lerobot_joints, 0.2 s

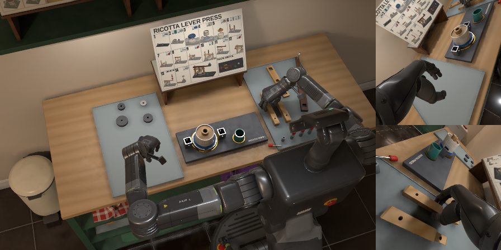R joints 41 28 -37 66 78 -79 -74, 498 -184 26, 0 0 -100, 4 100 0, 21, tips 15 29 125, 24 65 126, 7 65 126, -10 40 66, -21 39 60. L joints 25 91 -43 102 112 -40 -43, 383 432 152, 0 0 -100, -76 65 0, 39, tips 15 -20 124, 24 -73 125, 6 -74 126, -10 -40 66, -22 -39 59. Torso joints 367. Base. Camera -403 583 1708, 48 -19 -86, -35 -94 1
{"right_j1.pos": 41.1, "right_j2.pos": 27.9, "right_j3.pos": -37.2, "right_j4.pos": 65.6, "right_j5.pos": 78.0, "right_j6.pos": -78.9, "right_j7.pos": -74.2, "right_grip.pos": 22, "right_thumb_x.pos": 15.1, "right_thumb_y.pos": 28.6, "right_thumb_z.pos": 125.2, "right_index_x.pos": 23.9, "right_index_y.pos": 64.9, "right_index_z.pos": 125.7, "right_middle_x.pos": 6.6, "right_middle_y.pos": 64.9, "right_middle_z.pos": 125.8, "right_ring_x.pos": -9.9, "right_ring_y.pos": 40.3, "right_ring_z.pos": 66.1, "right_little_x.pos": -20.9, "right_little_y.pos": 38.6, "right_little_z.pos": 60.0, "left_j1.pos": 24.7, "left_j2.pos": 90.9, "left_j3.pos": -43.5, "left_j4.pos": 102.4, "left_j5.pos": 111.9, "left_j6.pos": -40.3, "left_j7.pos": -42.8, "left_grip.pos": 40, "left_thumb_x.pos": 14.5, "left_thumb_y.pos": -19.9, "left_thumb_z.pos": 124.4, "left_index_x.pos": 23.7, "left_index_y.pos": -73.5, "left_index_z.pos": 125.3, "left_middle_x.pos": 5.8, "left_middle_y.pos": -73.9, "left_middle_z.pos": 125.6, "left_ring_x.pos": -9.9, "left_ring_y.pos": -40.4, "left_ring_z.pos": 65.8, "left_little_x.pos": -21.6, "left_little_y.pos": -38.9, "left_little_z.pos": 59.3, "t1.pos": 367.0, "forward.pos": 0.0, "left.pos": 0.0, "turn_left.pos": 0.0}

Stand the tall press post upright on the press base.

{"right_j1.pos": 41.1, "right_j2.pos": 27.9, "right_j3.pos": -37.2, "right_j4.pos": 65.6, "right_j5.pos": 78.0, "right_j6.pos": -78.9, "right_j7.pos": -74.2, "right_grip.pos": 4, "right_thumb_x.pos": 18.1, "right_thumb_y.pos": 57.6, "right_thumb_z.pos": 113.2, "right_index_x.pos": 21.9, "right_index_y.pos": 51.9, "right_index_z.pos": 120.7, "right_middle_x.pos": 5.6, "right_middle_y.pos": 51.8, "right_middle_z.pos": 119.8, "right_ring_x.pos": -9.9, "right_ring_y.pos": 40.3, "right_ring_z.pos": 63.1, "right_little_x.pos": -20.9, "right_little_y.pos": 38.6, "right_little_z.pos": 57.0, "left_j1.pos": 24.7, "left_j2.pos": 90.9, "left_j3.pos": -43.5, "left_j4.pos": 102.3, "left_j5.pos": 111.9, "left_j6.pos": -40.3, "left_j7.pos": -42.8, "left_grip.pos": 40, "left_thumb_x.pos": 14.4, "left_thumb_y.pos": -20.0, "left_thumb_z.pos": 124.4, "left_index_x.pos": 23.7, "left_index_y.pos": -72.7, "left_index_z.pos": 125.3, "left_middle_x.pos": 5.8, "left_middle_y.pos": -73.2, "left_middle_z.pos": 125.6, "left_ring_x.pos": -10.0, "left_ring_y.pos": -40.3, "left_ring_z.pos": 65.4, "left_little_x.pos": -21.4, "left_little_y.pos": -38.9, "left_little_z.pos": 59.4, "t1.pos": 367.0, "forward.pos": 0.0, "left.pos": 0.1, "turn_left.pos": 0.0}
